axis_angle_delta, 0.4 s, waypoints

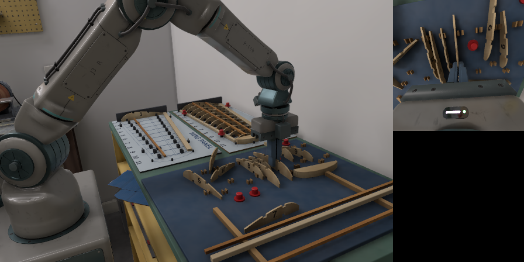R 609 -63 32, 0 0 -100, 100 -3 0, 2. Base. Camera 161 -663 387, 34 88 -34, 92 -39 -7

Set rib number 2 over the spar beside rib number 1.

position: 0.0 0.0 0.6; rotation: -0.05 -0.42 -0.91 0.4; gripper: 0.0
base: 0.0 0.0 0.1
